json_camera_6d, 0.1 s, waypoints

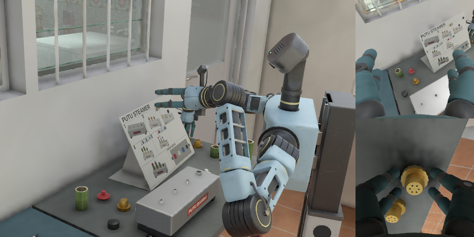R 42 87 2156, -6 94 33, 34 -29 89, 45, tips 19 -30 131, 19 31 131, -19 31 131, -19 -31 131. L 0 -53 1286, -59 3 81, 81 6 59, 112, tips 19 66 131, 19 -66 131, -19 -66 131, -19 66 131. Base. Camera 826, 7 -94 -33
{"right": {"position": [0.042, 0.087, 2.156], "rotation": [-0.938, -0.170, 0.303, 0.342, -0.289, 0.894], "gripper": 0.045, "thumb": [0.019, -0.030, 0.131], "index": [0.019, 0.031, 0.131], "middle": [-0.019, 0.031, 0.131], "ring": [-0.019, -0.031, 0.131]}, "left": {"position": [0.000, -0.053, 1.286], "rotation": [0.033, -0.998, 0.056, 0.808, 0.060, 0.586], "gripper": 0.112, "thumb": [0.019, 0.066, 0.131], "index": [0.019, -0.066, 0.131], "middle": [-0.019, -0.066, 0.131], "ring": [-0.019, 0.066, 0.131]}, "base": [0.000, 0.000, 0.000]}

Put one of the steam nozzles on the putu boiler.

{"right": {"position": [0.041, 0.098, 2.160], "rotation": [-0.940, -0.170, 0.295, 0.334, -0.292, 0.896], "gripper": 0.036, "thumb": [0.019, -0.025, 0.131], "index": [0.019, 0.026, 0.131], "middle": [-0.019, 0.026, 0.131], "ring": [-0.019, -0.026, 0.131]}, "left": {"position": [0.000, -0.053, 1.285], "rotation": [0.034, -0.998, 0.055, 0.808, 0.060, 0.587], "gripper": 0.112, "thumb": [0.019, 0.066, 0.131], "index": [0.019, -0.066, 0.131], "middle": [-0.019, -0.066, 0.131], "ring": [-0.019, 0.066, 0.131]}, "base": [0.000, 0.000, 0.000]}
